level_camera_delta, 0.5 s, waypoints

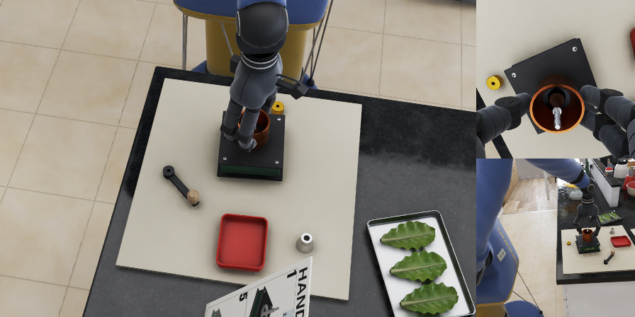R 47 1008 682, -1 100 0, -51 0 -86, 53, tips 0 -38 176, 15 37 178, -15 36 179. Camera 1122, 2 86 51, 100 -2 0

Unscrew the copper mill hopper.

R501501500499612500512t500494500i500504500m500507500
